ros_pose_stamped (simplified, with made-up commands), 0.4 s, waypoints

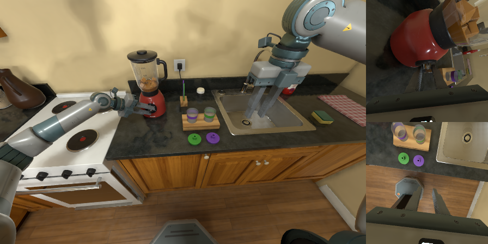R 446 -270 279, 0 0 -100, 3 -100 0, 36. L 717 163 85, 42 -68 -60, 7 -63 77, 33. Base. Head -3 45. Camera 137 -4 556, 71 -4 -71, -5 -100 0
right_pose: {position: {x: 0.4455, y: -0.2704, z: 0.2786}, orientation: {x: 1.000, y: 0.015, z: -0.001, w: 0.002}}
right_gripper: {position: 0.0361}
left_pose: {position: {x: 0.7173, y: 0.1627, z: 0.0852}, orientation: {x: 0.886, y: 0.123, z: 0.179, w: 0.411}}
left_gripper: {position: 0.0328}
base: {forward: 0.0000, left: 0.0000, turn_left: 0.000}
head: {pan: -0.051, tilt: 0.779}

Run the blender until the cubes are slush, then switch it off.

right_pose: {position: {x: 0.4463, y: -0.2706, z: 0.2782}, orientation: {x: 1.000, y: 0.014, z: -0.001, w: 0.001}}
left_pose: {position: {x: 0.7167, y: 0.1624, z: 0.0858}, orientation: {x: 0.946, y: 0.081, z: 0.187, w: 0.251}}
left_gripper: {position: 0.0000}
base: {forward: -0.0001, left: -0.0003, turn_left: 0.000}
